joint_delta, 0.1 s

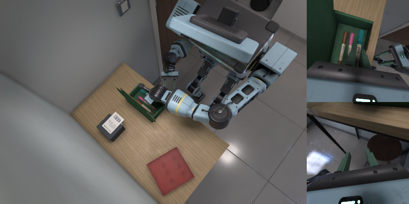R joints -11 2 3 137 43 -58 130, 321 -158 745, 62 53 -57, 65 -76 0, 44. L joints 118 -1 -98 79 -84 54 -9, 479 -178 896, 1 -47 -88, -100 -3 1, 14. Torso joints 395. Base. Camera 728 247 2040, -19 -31 -93, -68 73 -10

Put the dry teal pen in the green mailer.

L470494476488480472495497 B500500500
